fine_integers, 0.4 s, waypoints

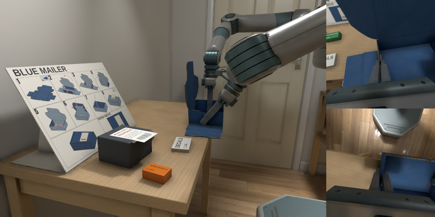R 552 -87 782, 1 -1 -100, -3 100 -1, 9. L 552 128 780, 60 2 -80, 4 -100 0, 5. Base. Camera 441 1036 1055, 30 -92 -24, -95 -31 0
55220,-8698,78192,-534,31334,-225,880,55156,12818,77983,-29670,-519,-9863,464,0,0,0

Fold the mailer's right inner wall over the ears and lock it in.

55181,-8824,77087,-413,31416,-539,46,54342,13795,82254,-30733,-575,-8328,4028,0,2,-1
